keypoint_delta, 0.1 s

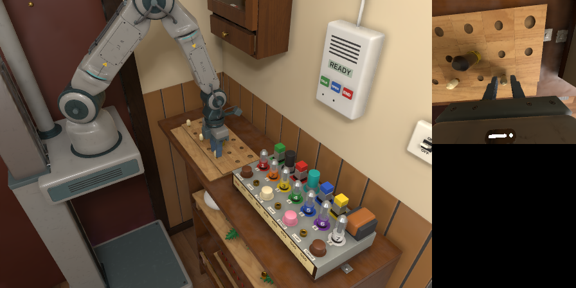R -33 737 917, 0 100 0, 48 0 -88, 28. Base. Camera 776, -3 61 79, 100 5 0

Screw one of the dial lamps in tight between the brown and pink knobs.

R499508499501500501501500501 B500500500
